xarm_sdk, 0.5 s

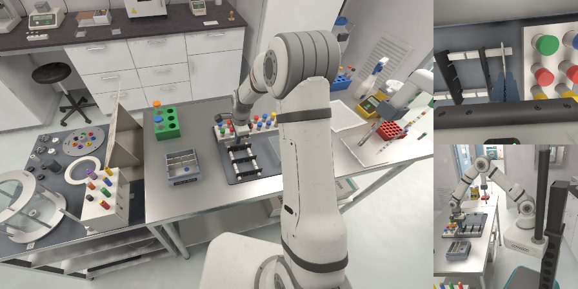R 561 204 40, 0 0 -100, 90 44 0, 1. Base. Head 13 51. Camera -2 167 700, 61 14 -78, 23 -97 0
arm.set_servo_cartesian([561.0, 204.1, 39.8, 179.8, 0.0, 116.0])
arm.set_gripper_position(10)
base.move(0.0, 0.0, 0.0)
head.move(13.0, 51.0)

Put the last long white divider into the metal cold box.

arm.set_servo_cartesian([560.0, 204.4, 66.2, 179.8, 0.0, 116.0])
arm.set_gripper_position(0)
base.move(0.2, 0.0, 0.0)
